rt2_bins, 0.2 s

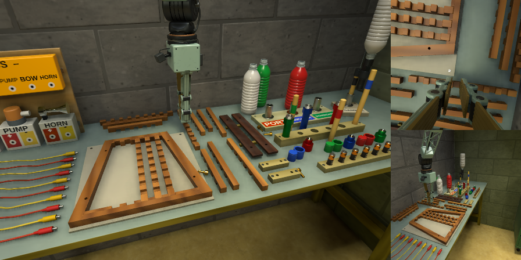R 867 -513 71, -2 2 -100, 100 -1 -2, 19. Base. Camera 152 -356 429, 84 -23 -50, -27 -96 -2

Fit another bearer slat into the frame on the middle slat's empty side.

0 137 123 119 128 128 128 227 128 128 128
